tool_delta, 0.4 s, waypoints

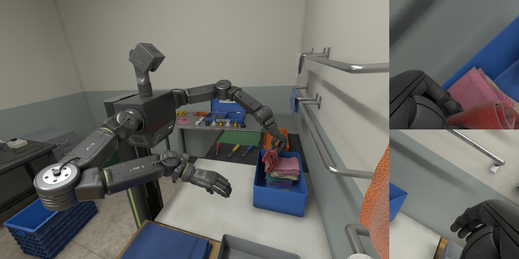R 46 435 494, 46 89 4, 82 -41 -39, 57, tips 12 4 105, 17 74 106, 3 74 105, -11 74 102, -23 75 91. L 374 478 796, -10 99 4, -92 -11 38, 5, tips 10 -26 105, 19 -43 106, 3 -44 106, -11 -40 103, -23 -40 92. Base. Camera 1447, -4 38 93, 100 9 0

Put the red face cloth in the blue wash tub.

R500500500500500500501t500500500i500501500m500500500r500500500l500499500 L500475514500500500495t504478492i498511495m501507497r500501499l500499500 B500500500
